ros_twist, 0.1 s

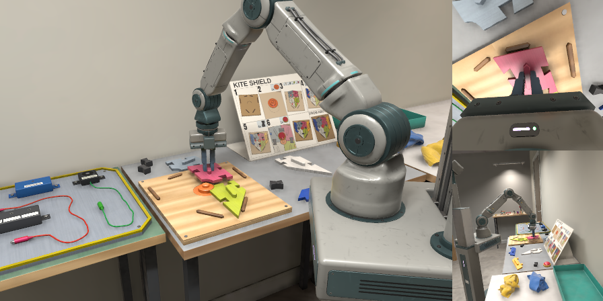R 474 -334 54, 1 -1 -100, -95 -31 0, 12. Base. Camera 238 807 569, 14 -92 -37, -99 -15 -1

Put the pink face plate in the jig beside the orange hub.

twist: {linear: {x: 0.000, y: -0.001, z: -0.027}, angular: {x: 0.05, y: 0.04, z: -0.01}}
gripper: {position: 0.000}
cmd_vel: {linear: {x: 0.000, y: 0.000}, angular: {z: 0.00}}
